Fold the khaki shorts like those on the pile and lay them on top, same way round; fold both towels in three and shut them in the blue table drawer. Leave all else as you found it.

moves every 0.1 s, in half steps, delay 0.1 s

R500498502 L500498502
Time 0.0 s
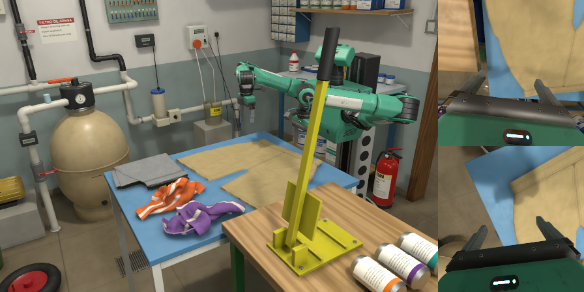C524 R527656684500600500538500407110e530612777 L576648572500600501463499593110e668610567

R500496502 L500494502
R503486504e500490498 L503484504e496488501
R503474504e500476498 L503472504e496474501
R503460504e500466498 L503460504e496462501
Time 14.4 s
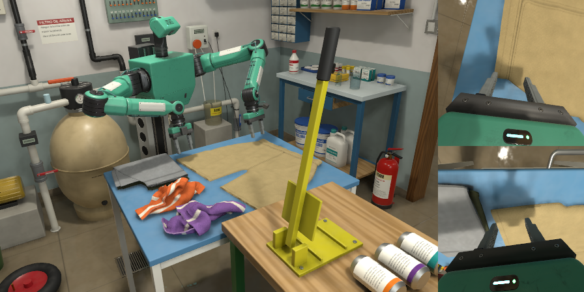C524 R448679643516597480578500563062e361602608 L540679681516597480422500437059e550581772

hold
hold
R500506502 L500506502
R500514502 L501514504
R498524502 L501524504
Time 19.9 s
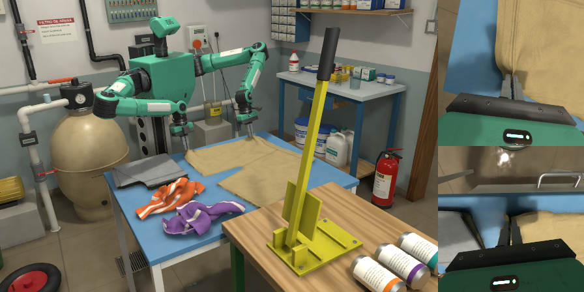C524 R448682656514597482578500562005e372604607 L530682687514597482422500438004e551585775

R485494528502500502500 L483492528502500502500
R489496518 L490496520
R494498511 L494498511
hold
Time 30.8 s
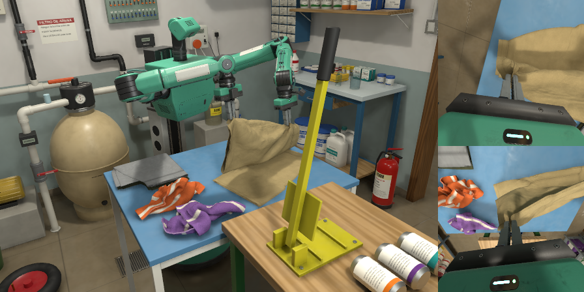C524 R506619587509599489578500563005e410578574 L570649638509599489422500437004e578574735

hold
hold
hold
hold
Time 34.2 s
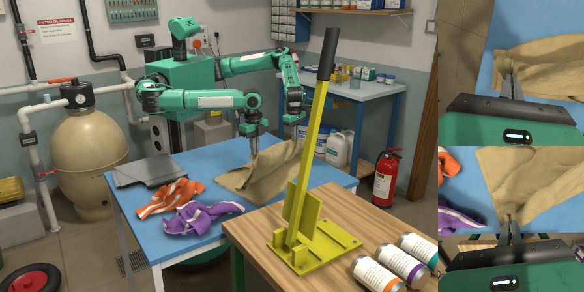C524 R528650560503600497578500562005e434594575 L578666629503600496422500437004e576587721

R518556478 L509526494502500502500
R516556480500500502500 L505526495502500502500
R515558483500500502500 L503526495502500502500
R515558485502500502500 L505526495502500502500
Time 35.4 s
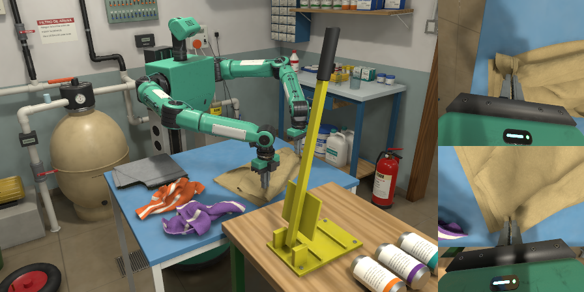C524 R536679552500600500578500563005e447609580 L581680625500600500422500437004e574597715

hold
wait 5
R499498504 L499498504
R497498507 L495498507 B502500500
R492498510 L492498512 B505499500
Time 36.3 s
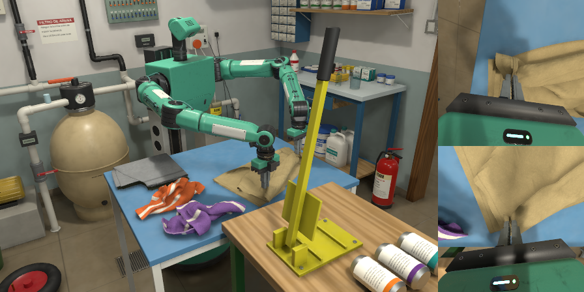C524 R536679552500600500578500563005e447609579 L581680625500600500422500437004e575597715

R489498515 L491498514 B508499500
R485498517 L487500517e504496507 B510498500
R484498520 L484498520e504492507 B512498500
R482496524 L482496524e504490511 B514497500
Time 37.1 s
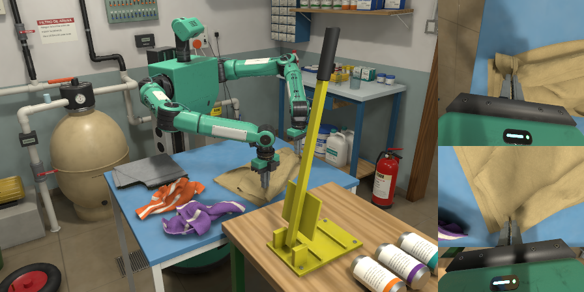C524 R536679552500600500578500563005e445608569 L581680625500600500422500437004e583593714

R486498519 L486498519 B511498500
R487498515 L487498515 B509498500
R490498512 L490498512 B507499500
L496498509
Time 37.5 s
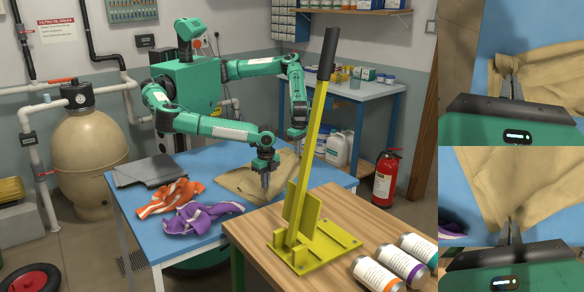C524 R536679552500600500578500562005e444607564 L581680625500600500422500437004e587592713

R497498505
hold
hold
hold
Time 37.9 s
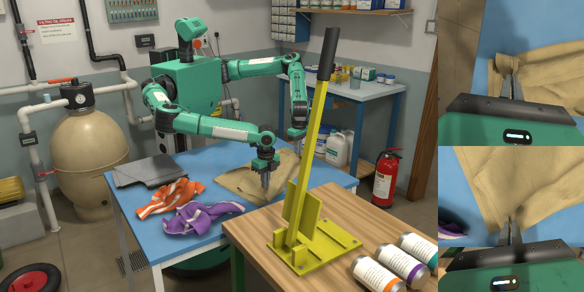C524 R536679552500600500578500563005e444607563 L581680626500600500422500437004e588592713

hold
hold
hold
hold
hold
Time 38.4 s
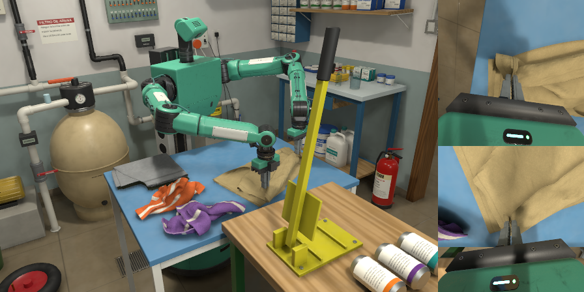C524 R536679552500600500578500563005e444607563 L581680626500600500422500437004e588592713

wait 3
R493484507502500502500 L495490505502500502500
R489468515505500503500 L492482510505500503500
R484452522505500505500 L489472515507500507500
R479442527507500505500 L486466519510500508500
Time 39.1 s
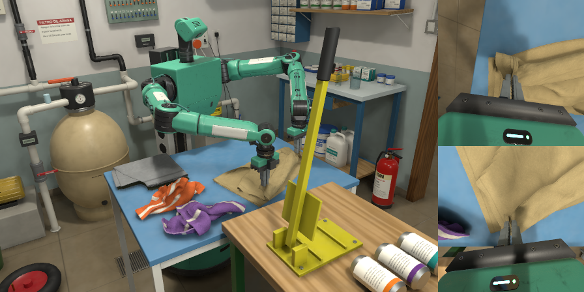C524 R535677553498600502578500563005e444606563 L580679626498600502422500437004e588592713

R477438529509500506500 L484466522510500508500
R474440532509500506500 L482468522510500508500
R472442534509500506500 L484470522512500508500
R471444537510500508500 L482470522512500508500
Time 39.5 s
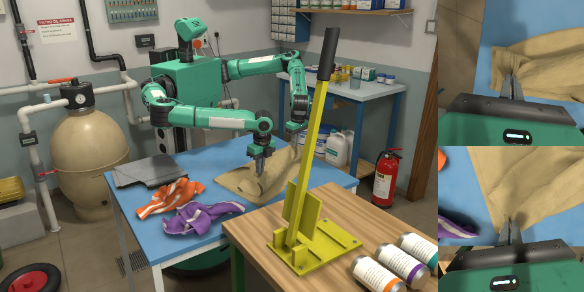C524 R531664559494600507578500563005e440601562 L577672630492599509422500437004e588589715

R471444537508500509500 L480470524510500508500e498488498
R469446539507500507500 L481472526510500508500
R468448541509500506500 L479474527510500510500
R468452541509500506500 L479476527512500510500
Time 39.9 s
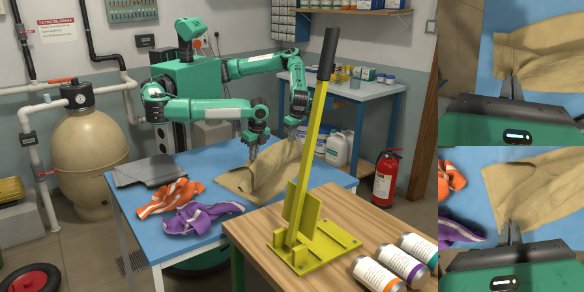C524 R524653566489599513578500563005e436596561 L573666635487598517422500437004e588586716

R466452542510500508500 L479476527512500508500
R464454544510500508500e488480500 L477478529510500508500
R463456546509500506500 L477478529510500508500
R463458548509500506500 L477480529510500508500
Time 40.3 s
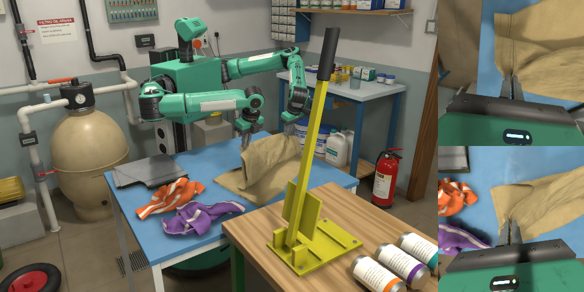C524 R517643575484597520578500563005e432592561 L569661640480595524422500437004e588585717

R461460547510500508500 L475482530510500508500e499490504
R461462549510500508500 L476482531510500508500e501494504
R461462549507500507500 L478482531510500508500e501496506
R459464551507500507500 L478484531509500506500
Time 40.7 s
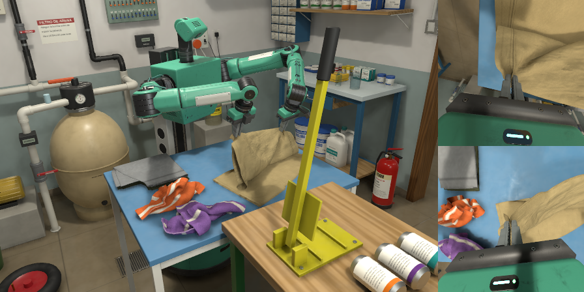C524 R509635584479594526578500563005e427589560 L564657646475592531422500437004e588583719

R459468551509500506500 L476486531509500506500
R461470549509500506500 L475486530507500507500
R469476539 L480490524506500507500
R477482529505500503500e492490502 L487492517505500505500
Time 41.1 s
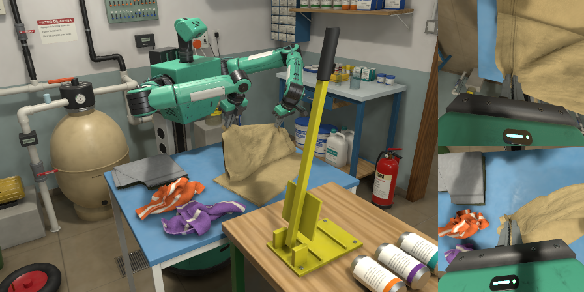C524 R500628595475592531578500563005e422588560 L559655652470588537422500437004e589582722

R487490515 L494496509
hold
hold
hold
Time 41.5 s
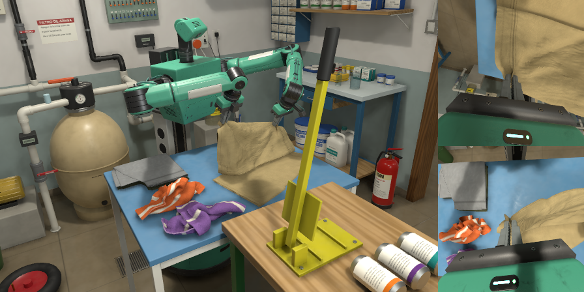C524 R497626598474591533578500563005e420587560 L558654654468586539422500437004e589583723

hold
hold
hold
hold
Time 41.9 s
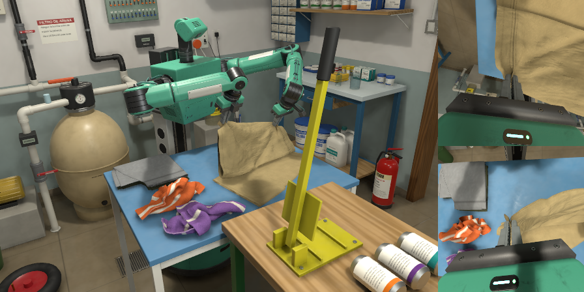C524 R497626598474591533578500563005e420587560 L558654654468587539422500437004e589583723

hold
hold
hold
hold
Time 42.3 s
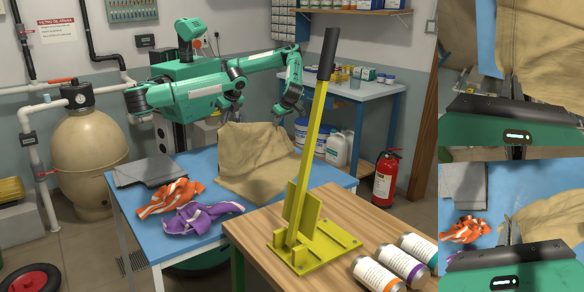C524 R497626598474591533578500563005e420587560 L558654654468587539422500437004e589583723

hold
hold
hold
hold
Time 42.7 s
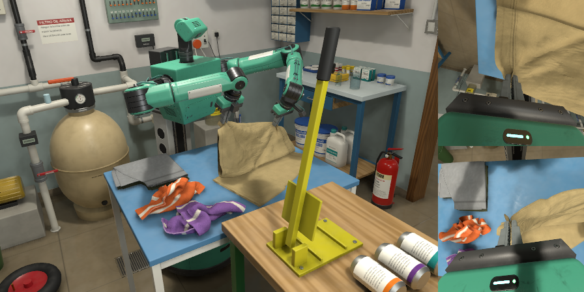C524 R497626598474591533578500563005e420587560 L558654654468587539422500437004e589583723

hold
hold
hold
hold
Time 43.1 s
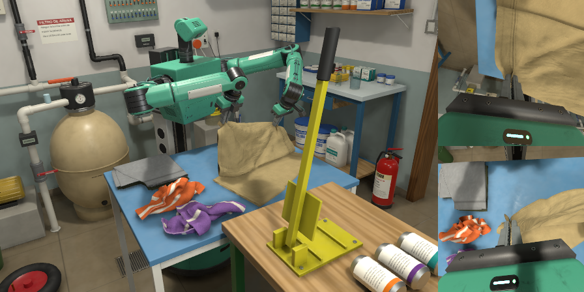C524 R497626598474591533578500563005e420587560 L558654654468587539422500437004e589583723

hold
hold
hold
hold
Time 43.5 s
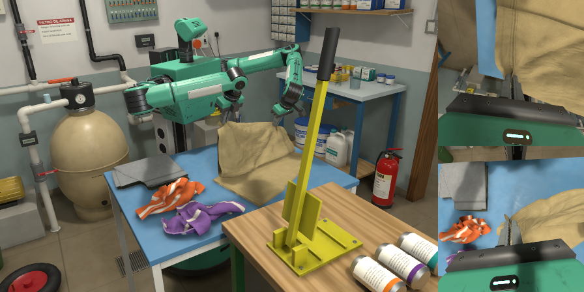C524 R497626598474591533578500563005e420587560 L558654654468587539422500437004e589583723

hold
hold
hold
hold
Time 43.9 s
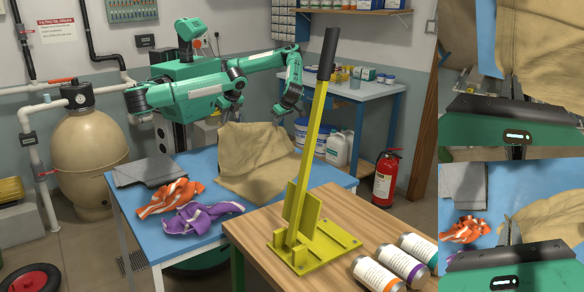C524 R497626598474591533578500563005e420587560 L558654654468587539422500437004e589583723

hold
hold
hold
hold
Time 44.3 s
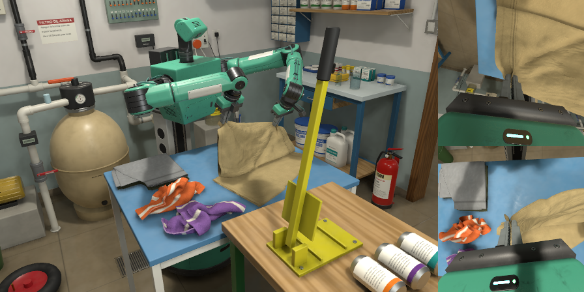C524 R497626598474591533578500563005e420587560 L558654654468587539422500437004e589583723

hold
hold
hold
hold
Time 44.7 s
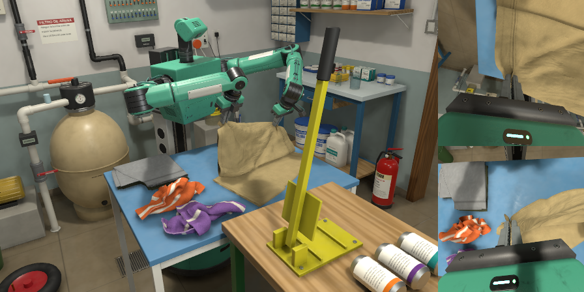C524 R497626598474591533578500563005e420587560 L558654654468587539422500437004e589583723

hold
hold
R494492509 L494494509
R488484519498500498500 L489488515
R479476527 L484480522
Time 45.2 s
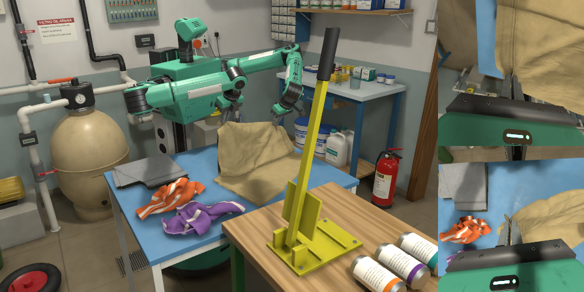C524 R496625600474591533578500563005e419586560 L557653656469587539422500437004e590582724

R474472532498500498500 L481478526
R472472534498500498500 L479476527
R474470534498500498500 L479476527e499482516
R474470532498500498500 L479476527
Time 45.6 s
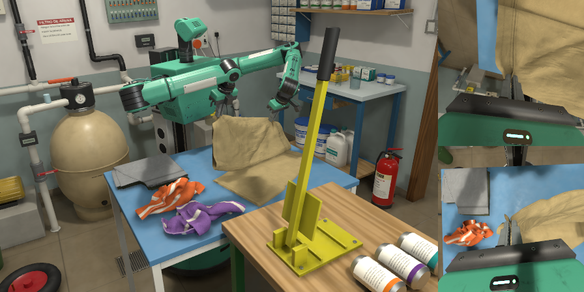C524 R491620605475592531578500563005e417584561 L553649660469587539422500437004e590580727

R474472532498500498500 L479478527
R479478527498500498500 L484482522
R486482519 L489486515
R492490510 L493492507
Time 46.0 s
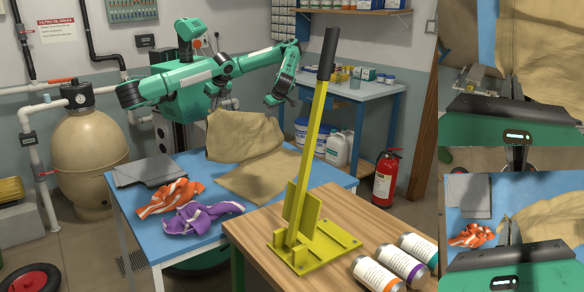C524 R486615611476593529578500563005e414582561 L549645665469587539422500437004e590577732

hold
hold
hold
hold
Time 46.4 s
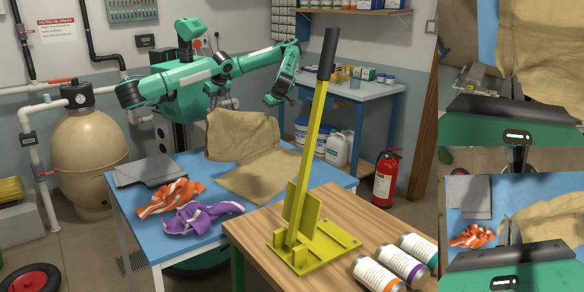C524 R486615611476593529578500563005e414581561 L549644665468586539422500437004e590577732

hold
hold
hold
hold
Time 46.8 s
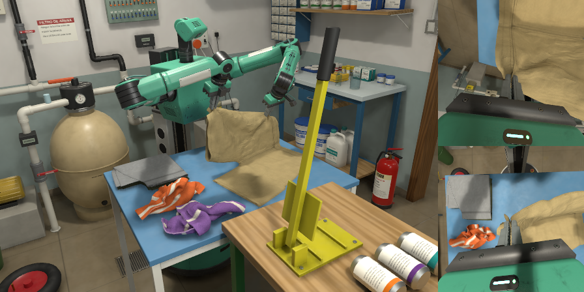C524 R486615611476593529578500563005e414581561 L549644665469586539422500437004e590577732

hold
hold
hold
hold
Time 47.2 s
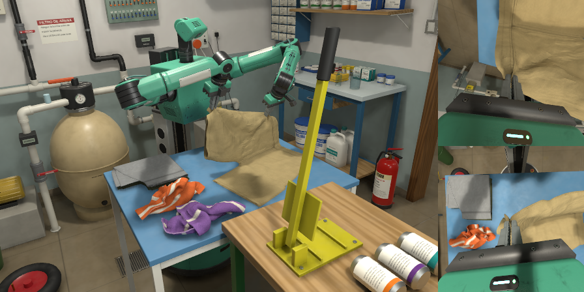C524 R486615611476593529578500563005e414581561 L549644665469586539422500437004e590577732

hold
hold
hold
hold
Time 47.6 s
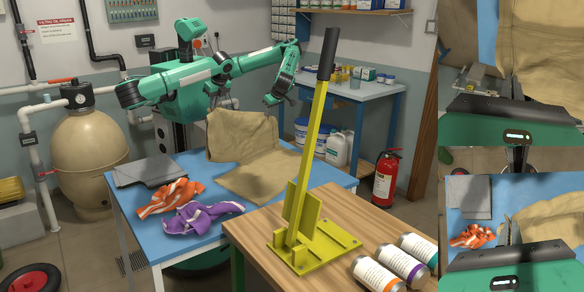C524 R486615611476593529578500563005e414581561 L549644665469586539422500437004e590577732

hold
hold
hold
hold
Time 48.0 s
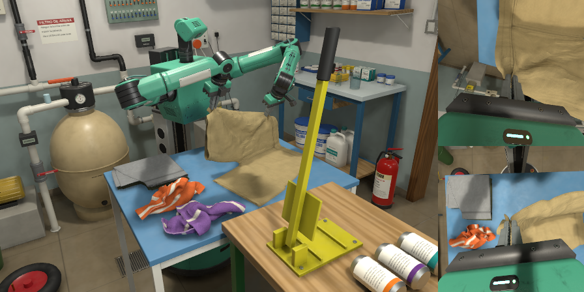C524 R486615611476593529578500563005e414581561 L549644665469586539422500437004e590577732

hold
hold
hold
hold
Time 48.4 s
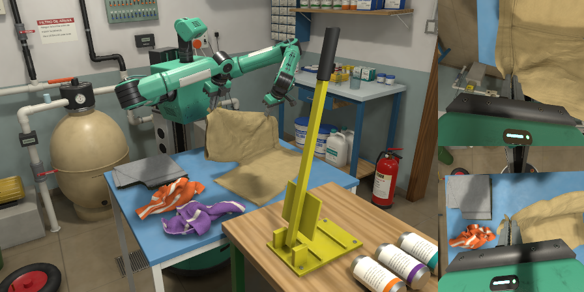C524 R486615611476593529578500563005e414581561 L549644665469586539422500437004e590577732

hold
hold
hold
hold
hold
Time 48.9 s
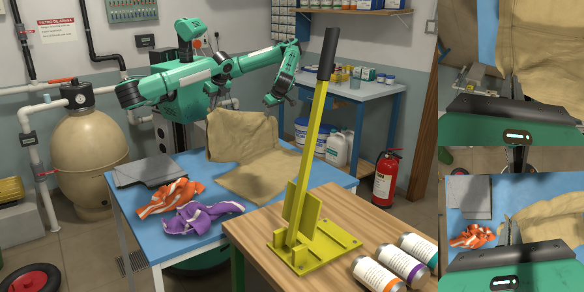C524 R486615611476593529578500563005e414581561 L549644665469586539422500437004e590577732

hold
hold
hold
hold
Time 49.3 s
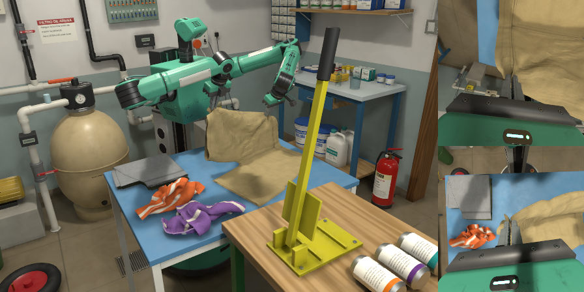C524 R486615611476593529578500563005e414581561 L549644665469586539422500437004e590577732

hold
hold
R507504493e506498501 L503502495
R516512480502500502500e514504499 L510506490502500502500
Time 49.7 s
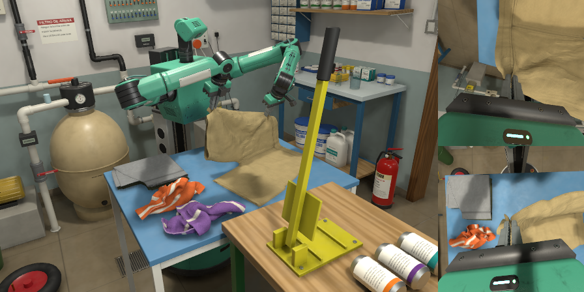C524 R486615611476593529578500563005e414581561 L549644665469586539422500437004e590577732

R527520470505500503500e520514496 L515512483505500503500
R533526463507500505500e525522495 L518516478505500505500
R534530458507502507500e528520496 L520518478507500505500
R532532459507502505500 L518518478507502505500
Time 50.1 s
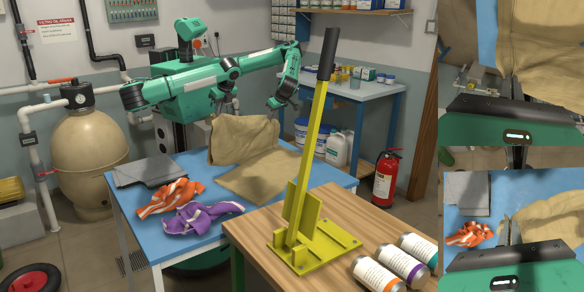C524 R493621603473590534578500562005e418584561 L553648660466584543422500437004e590580726

R531534461505500505500 L516518480505502505500
R529534463505500505500 L516518480505500505500
R531536463507500505500 L519520482507500505500
R531536463507500505500e535516501 L516520480507500505500
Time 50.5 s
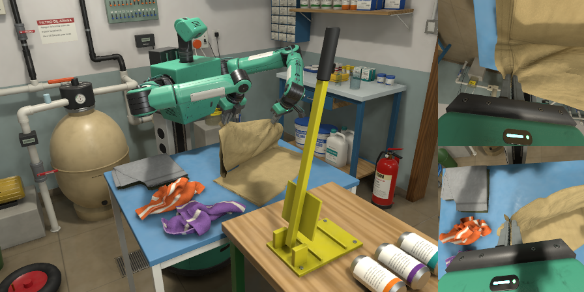C524 R499627595470587538578500562005e423588560 L557652656463580546422500438004e589583721

R530538465505500505500e536498505 L514520481505500503500
R530538467505500505500e538496507 L515520483505500503500
R528540468505500503500e538512505 L515522485505500503500
R528542466505500503500e542526504 L515524485505500503500
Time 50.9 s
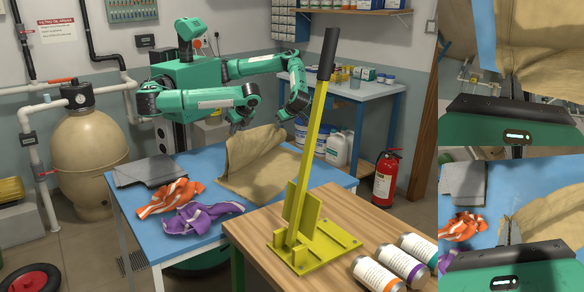C524 R506636587466584543578500562005e430589561 L560657651460577550422500438004e588588715

R528544466505500503500e544528505 L513526483503500504500
R526546468505500505500e544526507 L513526483503500504500
R525546470505500505500e545522509 L513524485505500503500
R525546472505500503500e549510512 L512524487505500503500
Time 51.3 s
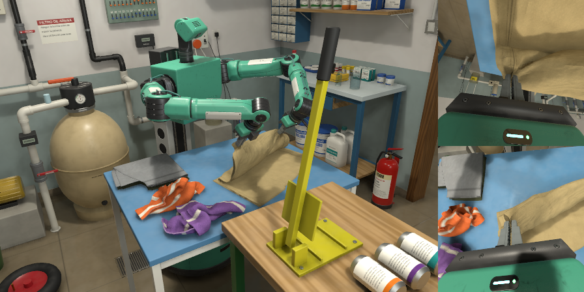C524 R512646580463581546578500562005e438594562 L563662647458574552422500438004e586593709

R525548472503500504500e548514515 L512526487505500503500
R523548473502500502500e552522514 L512526487
R521552475502500502500e550532514 L512526487
R521552475502500502500 L510526488500500500500
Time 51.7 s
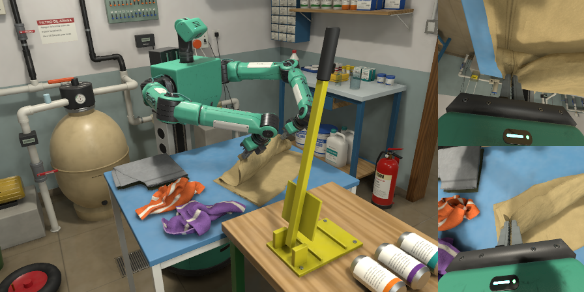C524 R519659572461578549578500562005e449599565 L566669643457572554422500437004e584600703

R520552478502500502500 L510526490500500502500
R520554478500500502500 L510528490
R518556478500500502500 L510528490502500500500e484526471
R517554482502500502500 L508526490e483520469
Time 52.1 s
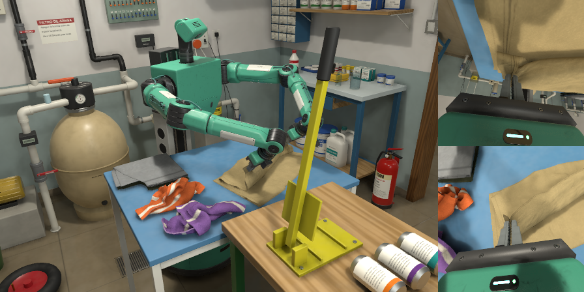C524 R523669568460577550578500562005e456605567 L569674641456571554422500437004e582604700

R512544487 L505522493
R507532493500500502500 L504516497
R502512498
hold
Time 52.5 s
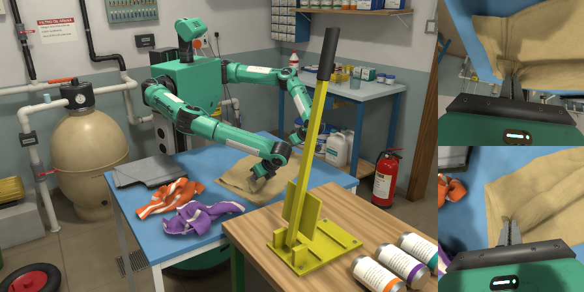C524 R525678565459575551578500562005e463612572 L570679639456571555422500437004e580607696

hold
L498498502500500502500
hold
hold
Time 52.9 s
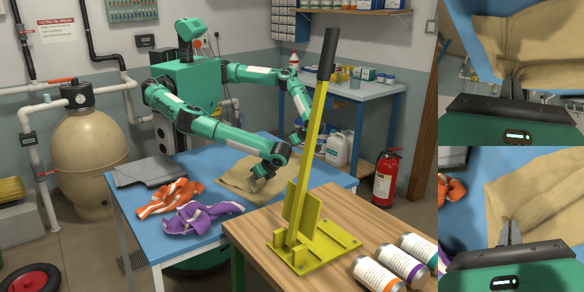C524 R525678565459575551578500562005e464613572 L570679639456571555422500437004e580607696

R498498502
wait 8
R498498500 L502498500
R501500496498500498500 L512500487498500498500
R502504491497500496500 L522502477495500495500
